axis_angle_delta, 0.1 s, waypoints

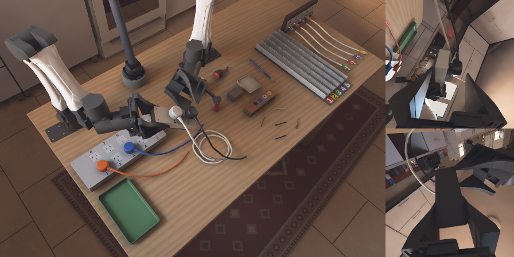R 348 -85 1002, 44 89 14, -90 43 10, 55. L 356 14 993, 63 -77 12, 25 34 91, 75. Camera 783 -365 1761, -40 37 -84, 60 80 6

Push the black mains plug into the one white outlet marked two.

right position: 0.2 -0.1 0.1; rotation: -0.01 -1.00 -0.03 0.2; gripper: 4.4
left position: 0.7 -0.6 0.3; rotation: 0.48 0.82 -0.30 2.0
